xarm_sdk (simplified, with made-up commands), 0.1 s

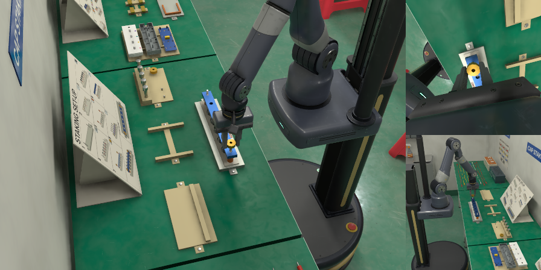R 369 149 900, 1 0 -100, 100 0 1, 29. Base. Camera 698 1082 1925, -18 -68 -71, -97 25 0
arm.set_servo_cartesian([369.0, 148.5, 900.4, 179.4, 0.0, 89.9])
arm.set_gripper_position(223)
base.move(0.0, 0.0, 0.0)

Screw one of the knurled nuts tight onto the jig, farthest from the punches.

arm.set_servo_cartesian([367.7, 147.9, 895.0, 179.5, 0.1, 89.9])
arm.set_gripper_position(7)
